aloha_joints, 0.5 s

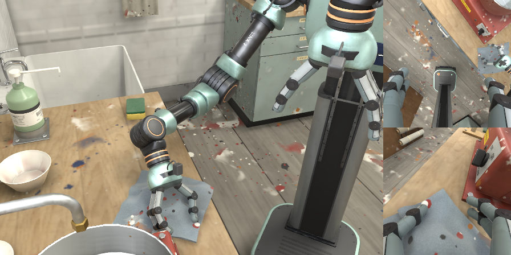R joints 26 23 68 66 -73 5, 644 -270 24, 44 63 -64, 89 -39 23, 67, tips 0 -42 144, 12 41 146, -12 43 146. L joints 103 -23 13 6 -115 115, 623 -13 395, -1 0 -100, 0 -100 0, 126, tips 0 75 145, 12 -74 147, -12 -74 147. Torso joints 777. Camera 1158 24 716, -73 -37 -57, -46 89 0
[1.803, -0.406, 0.228, 0.099, -2.014, 2.009, 1.00, 0.000, 0.075, 0.145, 0.012, -0.074, 0.147, -0.012, -0.074, 0.147, 0.447, 0.396, 1.195, 1.153, -1.278, 0.082, 0.53, 0.000, -0.042, 0.144, 0.012, 0.041, 0.146, -0.012, 0.043, 0.146, 0.777]

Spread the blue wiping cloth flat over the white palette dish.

[1.792, -0.407, 0.251, 0.095, -2.027, 2.010, 1.00, 0.000, 0.075, 0.145, 0.012, -0.074, 0.147, -0.012, -0.074, 0.147, 0.432, 0.428, 1.292, 1.159, -1.320, 0.190, 0.63, 0.000, -0.053, 0.145, 0.012, 0.042, 0.146, -0.012, 0.043, 0.146, 0.777]
